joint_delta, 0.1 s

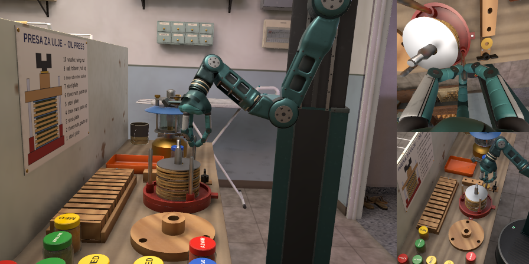R joints 84 11 116 35 -102 135, 183 -358 136, 1 0 -100, -92 40 -1, 4, tips 0 -8 151, 10 6 152, -10 6 151. Torso joints 739. Base. Camera 1172 -85 374, -95 -25 -20, -26 96 4

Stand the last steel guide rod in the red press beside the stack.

R500487480496528480532t500527480i463480465m536479466 B500500500
